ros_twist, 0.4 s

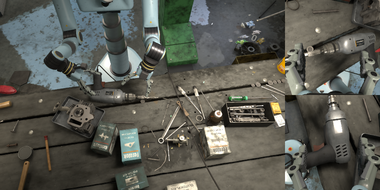R 538 -53 107, 15 64 -75, 98 -21 2, 97. L 586 143 127, 31 -44 -84, -31 -89 35, 103. Camera 1063 175 1019, -45 0 -90, 5 100 -2

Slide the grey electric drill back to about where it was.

right_twist: {linear: {x: -0.015, y: -0.128, z: 0.001}, angular: {x: -0.08, y: -0.08, z: -0.28}}
right_gripper: {position: 0.039}
left_twist: {linear: {x: 0.018, y: -0.083, z: -0.026}, angular: {x: -0.43, y: 0.91, z: 1.23}}
left_gripper: {position: 0.104}
